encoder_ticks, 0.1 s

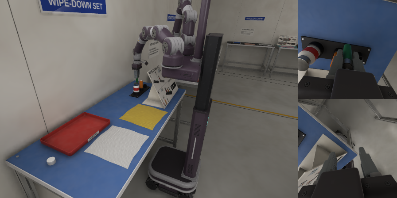R joints 55 4 35 117 0 25 -19, 222 -423 270, 0 0 -100, -59 -81 0, 53. L joints -39 67 15 54 -1 44 39, 473 -141 125, 2 1 -100, 0 -100 -1, 23. Torso joints 891. Base. Camera -212 1144 608, 36 -82 -44, -91 -41 2
2677,2089,2444,3375,2048,2330,1831,53,1606,2805,2218,2657,2034,2552,2497,23,891,0,0,2048

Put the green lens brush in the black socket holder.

2677,2089,2444,3375,2049,2330,1830,53,1545,2786,2229,2676,2039,2543,2554,0,891,0,0,2048
